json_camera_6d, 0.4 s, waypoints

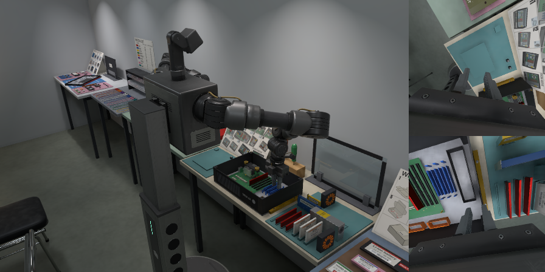R 348 235 1650, 7 90 42, 56 32 -77, 22. L -9 -55 2085, 7 91 42, 99 -3 -10, 33. Base. Camera 1054, -7 -91 -42
{"right": {"position": [0.348, 0.235, 1.650], "rotation": [0.825, -0.290, 0.484, 0.560, 0.317, -0.765], "gripper": 0.022}, "left": {"position": [-0.009, -0.055, 2.085], "rotation": [0.084, -0.424, 0.902, 0.994, -0.027, -0.105], "gripper": 0.033}, "base": [0.000, 0.000, 0.000]}

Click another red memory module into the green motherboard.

{"right": {"position": [0.377, 0.316, 1.580], "rotation": [0.824, -0.287, 0.489, 0.563, 0.311, -0.765], "gripper": 0.022}, "left": {"position": [-0.008, -0.055, 2.084], "rotation": [0.083, -0.426, 0.901, 0.994, -0.027, -0.105], "gripper": 0.034}, "base": [0.000, 0.000, -0.001]}
